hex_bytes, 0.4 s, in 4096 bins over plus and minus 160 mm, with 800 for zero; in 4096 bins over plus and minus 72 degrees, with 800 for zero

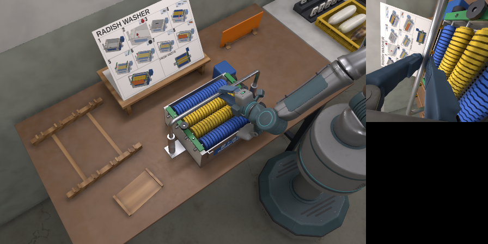R 151 951 697, -53 42 74, 25 91 -34, 13. Base. Camera 1172, 0 86 52, 100 0 0

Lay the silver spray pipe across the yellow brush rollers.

80986F8447E7800800FFF800800800
